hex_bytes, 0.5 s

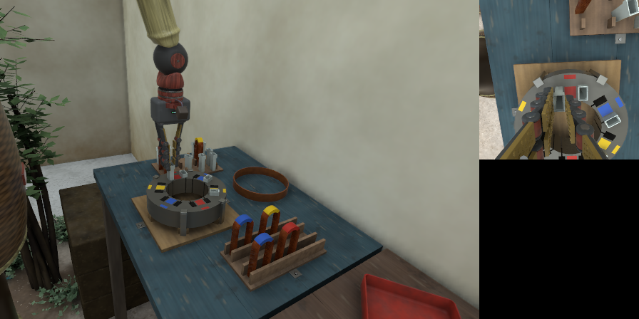R -158 372 747, 0 100 0, 83 0 56, 15. Base. Camera 509, 4 42 91, 99 -10 0

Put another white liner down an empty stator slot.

7F97FD98A80F7F9800C52800800800
